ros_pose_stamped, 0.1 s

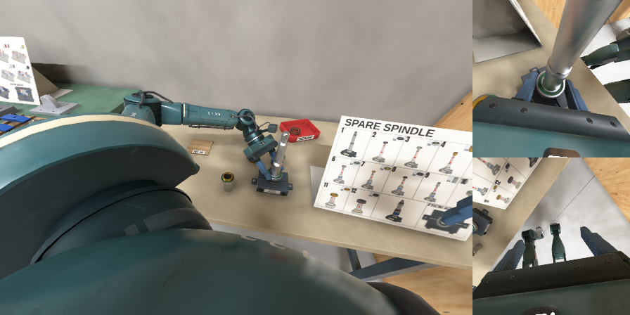R 387 -155 275, 0 0 -100, 0 -100 0, 110. L 421 215 74, -5 -79 -61, -100 7 -1, 53. Base. Head 46 46. Camera 85 58 504, 48 50 -72, 72 -69 0
right_pose: {position: {x: 0.3869, y: -0.1549, z: 0.2747}, orientation: {x: -1.000, y: 0.000, z: -0.001, w: 0.001}}
right_gripper: {position: 0.1100}
left_pose: {position: {x: 0.4208, y: 0.2147, z: 0.0743}, orientation: {x: 0.610, y: -0.659, z: 0.302, w: 0.321}}
left_gripper: {position: 0.0534}
base: {forward: 0.0000, left: 0.0000, turn_left: 0.000}
head: {pan: 0.804, tilt: 0.803}

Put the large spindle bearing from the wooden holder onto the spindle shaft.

right_pose: {position: {x: 0.3873, y: -0.1546, z: 0.2745}, orientation: {x: -1.000, y: 0.000, z: -0.001, w: 0.001}}
left_pose: {position: {x: 0.4211, y: 0.2150, z: 0.0723}, orientation: {x: 0.611, y: -0.659, z: 0.299, w: 0.320}}
left_gripper: {position: 0.0438}
base: {forward: 0.0001, left: 0.0001, turn_left: 0.000}
